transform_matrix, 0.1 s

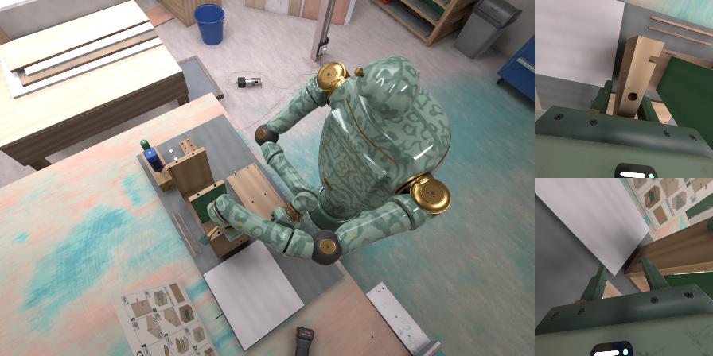R 439 73 111, 78 17 -60, 62 -33 71, 60. L 572 31 213, 1 1 -100, 14 -99 -1, 40. Base. Camera 609 320 1183, -22 -39 -89, -90 43 4
right matrix: 0.081 0.621 0.780 0.439 0.928 -0.332 0.168 0.073 0.364 0.710 -0.603 0.111; gripper: 0.060
left matrix: 0.990 0.140 0.006 0.572 0.140 -0.990 0.008 0.031 0.007 -0.007 -1.000 0.213; gripper: 0.040
base: 0.000 0.000 0.000

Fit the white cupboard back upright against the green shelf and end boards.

right matrix: -0.074 0.535 0.842 0.433 0.985 -0.091 0.144 0.110 0.154 0.840 -0.520 0.091
left matrix: 0.990 0.140 0.006 0.572 0.140 -0.990 0.007 0.030 0.006 -0.006 -1.000 0.247
